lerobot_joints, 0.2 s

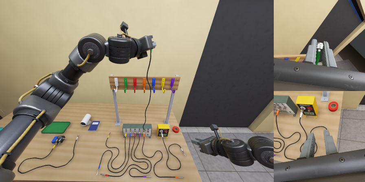R joints 59 75 -85 129 -26 -37 -84, 492 -347 229, 67 23 -71, 33 -94 0, 22. L joints 91 10 -48 95 -48 -45 -60, 658 -71 724, 79 -61 -2, -56 -73 38, 14. Torso joints 868. Base. Head 0 31. Camera 140 -1 787, 85 0 -52, 0 -100 0
{"right_j1.pos": 59.2, "right_j2.pos": 75.2, "right_j3.pos": -84.6, "right_j4.pos": 128.6, "right_j5.pos": -26.3, "right_j6.pos": -36.6, "right_j7.pos": -83.8, "right_grip.pos": 20, "left_j1.pos": 91.3, "left_j2.pos": 10.2, "left_j3.pos": -48.5, "left_j4.pos": 94.9, "left_j5.pos": -48.0, "left_j6.pos": -45.3, "left_j7.pos": -59.8, "left_grip.pos": 13, "t1.pos": 867.9, "forward.pos": 0.0, "left.pos": 0.0, "turn_left.pos": 0.0, "pan.pos": 0.0, "tilt.pos": 31.4}

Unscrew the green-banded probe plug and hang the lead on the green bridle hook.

{"right_j1.pos": 59.2, "right_j2.pos": 75.2, "right_j3.pos": -84.6, "right_j4.pos": 128.6, "right_j5.pos": -26.3, "right_j6.pos": -36.6, "right_j7.pos": -83.8, "right_grip.pos": 20, "left_j1.pos": 93.3, "left_j2.pos": 11.7, "left_j3.pos": -46.7, "left_j4.pos": 93.7, "left_j5.pos": -46.7, "left_j6.pos": -45.0, "left_j7.pos": -60.2, "left_grip.pos": 0, "t1.pos": 867.9, "forward.pos": 0.0, "left.pos": 0.0, "turn_left.pos": 0.0, "pan.pos": -0.2, "tilt.pos": 31.6}
